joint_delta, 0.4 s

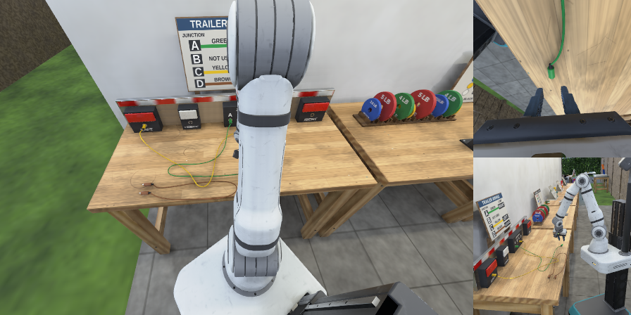R joints 36 14 140 -49 40 138, 255 -274 67, -32 -37 -87, 75 -66 1, 32. Torso joints 477. Base. Head -37 49. Camera -14 103 656, 53 -39 -75, -60 -80 0

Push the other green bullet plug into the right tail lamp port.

R494556507440463582500 B500500500
